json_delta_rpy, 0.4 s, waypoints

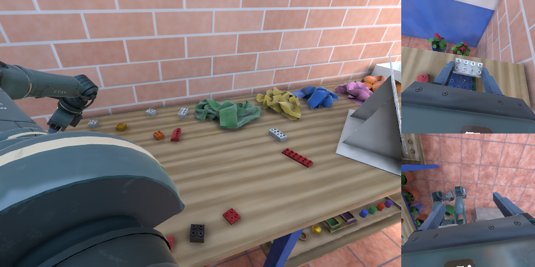R 330 -301 278, 0 0 -100, 0 -100 0, 110. L -7 789 79, -66 27 -70, 37 93 0, 62. Base. Head 54 34. Camera 81 71 445, 49 67 -57, 81 -59 0

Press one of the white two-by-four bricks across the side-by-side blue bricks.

{"right": {"position": {"x": 0.0, "y": 0.1, "z": 0.0}}, "left": {"position": {"x": 0.5, "y": -11.9, "z": -17.5}, "rotation": {"roll": 0.1, "pitch": 0.1, "yaw": 8.6}, "grip": 0.47}, "base": {"forward": -0.1, "left": 0.1, "turn_left": 0.0}}
